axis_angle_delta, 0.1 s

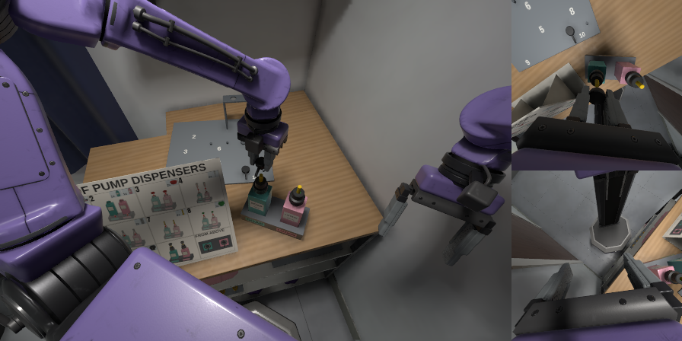R 361 -146 312, -48 0 -88, 0 100 0, 94. L 425 181 265, 0 0 -100, -2 -100 0, 28. Base. Head 28 54. Camera 113 33 700, 52 27 -81, 46 -89 0

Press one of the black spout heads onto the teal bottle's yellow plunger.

right position: 0.1 0.0 0.0
left position: -0.1 -0.1 -0.6; rotation: -0.21 0.44 -0.88 0.8; gripper: 1.8
base: 0.0 0.0 0.0
